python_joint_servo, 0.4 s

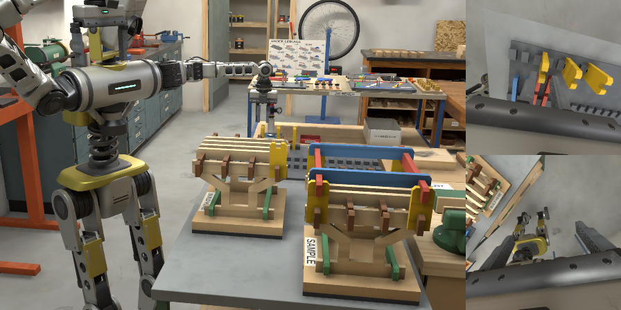R joints 153 44 -103 97 140 -114 60, 300 -200 491, 0 0 -100, 0 -100 0, 110. L joints 101 124 -97 79 83 -91 78, 92 697 129, 0 0 -100, 83 55 0, 25. Torso joints 473. Base. Camera 1329 -901 661, -62 71 -32, 75 66 1
right.servo_j([2.662, 0.766, -1.796, 1.700, 2.442, -1.993, 1.039])
right.gripper.move(0.110)
left.servo_j([1.771, 2.166, -1.696, 1.373, 1.456, -1.590, 1.366])
left.gripper.move(0.025)
torso.move(0.473)
base.move(0.000, 0.000, 0.000)

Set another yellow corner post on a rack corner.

right.servo_j([2.663, 0.765, -1.796, 1.698, 2.443, -1.994, 1.039])
left.servo_j([1.815, 2.167, -1.813, 1.354, 1.448, -1.505, 1.362])
